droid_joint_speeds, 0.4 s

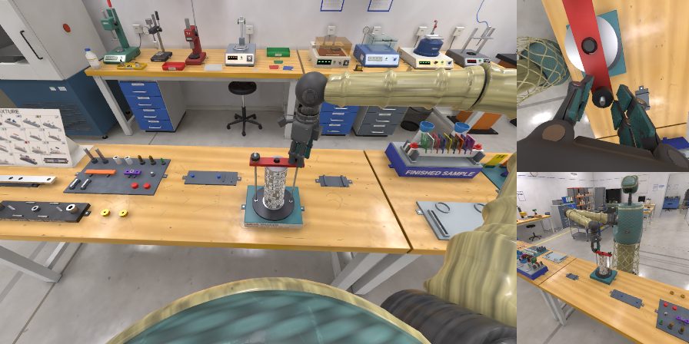R joints 123 63 59 124 -78 -82 15, 595 -293 315, -1 0 -100, 67 -75 0, 42. Torso joints 713. Base. Head -15 46. Camera 128 -22 782, 67 -18 -72, -26 -97 0

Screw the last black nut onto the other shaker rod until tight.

[-0.07, 0.02, 0.08, 0.00, -0.01, -0.04, -1.91, 0.62, 0.001, 0.000, 0.000, 0.000, 0.00, 0.00]
